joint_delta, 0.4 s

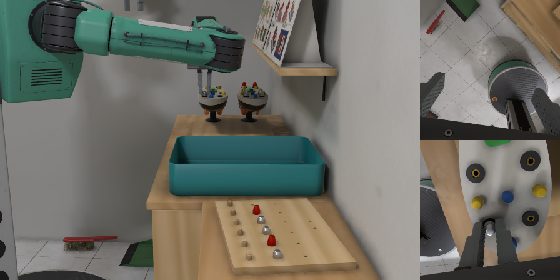R joints 80 28 -78 98 -98 97 13, 587 -85 164, 0 1 -100, 82 -58 -1, 15. L joints 143 53 -125 94 120 -98 33, 552 373 436, 0 0 -100, 0 -100 0, 110. Torso joints 607. Base. Camera -349 -1545 431, 53 81 -24, 84 -55 0

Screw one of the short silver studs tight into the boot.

R499500501502498502803485 L500501500501500500501500 B500500500
